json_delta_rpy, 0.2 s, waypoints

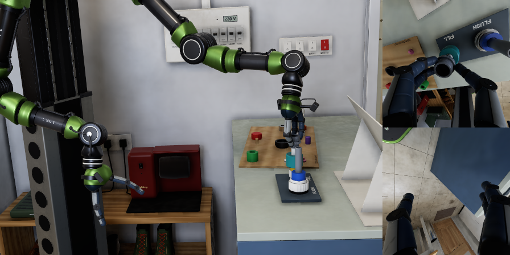R 296 -145 878, 47 28 -83, 42 76 50, 126, tips 0 -75 146, 12 74 147, -12 74 147. L 686 261 1031, -1 22 -98, 6 -97 -22, 34, tips 0 25 146, 12 -25 147, -12 -26 147. Base. Camera 1333 -1200 1500, -56 79 -26, 82 57 -5

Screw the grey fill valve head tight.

{"right": {"position": {"x": 0.0, "y": -0.2, "z": -0.7}, "rotation": {"roll": 0.3, "pitch": 0.1, "yaw": -0.2}, "thumb": {"thumb_x": 0.0, "thumb_y": 0.1, "thumb_z": 0.0}, "index": {"index_x": 0.0, "index_y": -0.1, "index_z": 0.0}, "middle": {"middle_x": 0.0, "middle_y": -0.1, "middle_z": 0.0}}, "left": {"position": {"x": -0.9, "y": 0.0, "z": 0.0}, "rotation": {"roll": 0.0, "pitch": 0.1, "yaw": -26.6}, "grip": 0.13, "thumb": {"thumb_x": 0.0, "thumb_y": -9.7, "thumb_z": -3.6}, "index": {"index_x": 0.0, "index_y": 8.7, "index_z": -2.0}, "middle": {"middle_x": 0.0, "middle_y": 9.2, "middle_z": -2.0}}, "base": {"forward": -0.3, "left": 0.0, "turn_left": 0.0}}
